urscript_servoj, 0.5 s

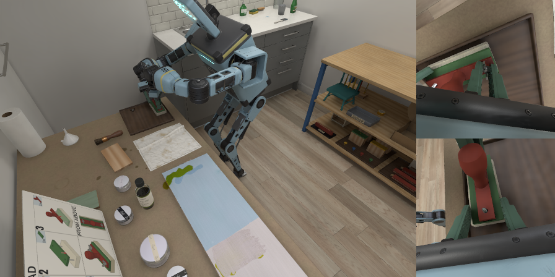R joints 76 36 -44 103 -89 73 -39, 512 -78 45, 3 76 -65, 100 -3 0, 51. L joints 120 16 -89 89 -89 91 -145, 516 28 60, 0 0 -100, 61 79 0, 12. Torso joints 381. Base. Camera 833 1173 845, -35 -65 -68, -86 51 -4
servoj([1.3312, 0.6294, -0.7606, 1.8043, -1.5582, 1.2771, -0.6859]) # right
rq_move(137) # right
servoj([2.0995, 0.2747, -1.5566, 1.5490, -1.5498, 1.5880, -2.5231]) # left
rq_move(227) # left
set_torso([0.381])
set_base([0.000, 0.000, 0.0000])

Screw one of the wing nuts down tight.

servoj([1.3295, 0.6296, -0.7595, 1.8047, -1.5584, 1.2744, -0.6851]) # right
rq_move(159) # right
servoj([2.0951, 0.2747, -1.5480, 1.5487, -1.5529, 1.5946, -2.9066]) # left
rq_move(185) # left
set_base([0.000, 0.000, 0.0001])
